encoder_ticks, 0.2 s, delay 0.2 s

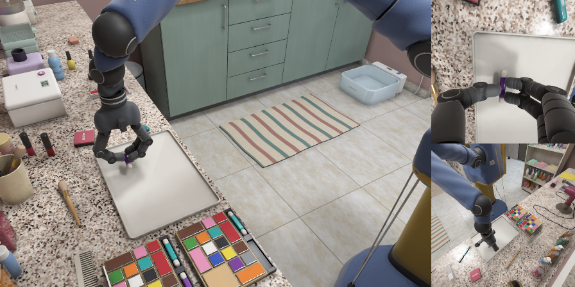R joints -31 124 4 95 -56 25 -52, 664 -731 42, 0 -1 -100, -97 25 -1, 5, tips 0 -15 159, 15 12 160, -15 12 160. Torso joints 538. Base. Camera 966 -56 667, -53 -56 -64, -73 69 0
1694,3455,2098,3124,1406,2332,1452,5,0,-15,159,15,12,160,-15,12,160,538,0,0,2048

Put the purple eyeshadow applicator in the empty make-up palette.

1712,3475,2141,3244,1394,2294,1570,0,0,-8,155,15,7,158,-15,8,158,538,0,0,2048
